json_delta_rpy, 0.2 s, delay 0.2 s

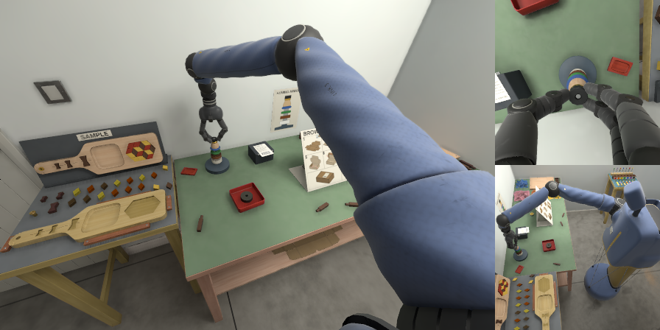R 1000 -116 190, 1 0 -100, 22 97 0, 21, tips 0 -24 175, 15 19 176, -15 20 177. Base. Head -17 39. Camera 137 -29 700, 74 -23 -63, -30 -95 0

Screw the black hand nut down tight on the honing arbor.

{"arm": {"position": {"x": -0.4, "y": -0.1, "z": 0.5}, "grip": 0.04}}
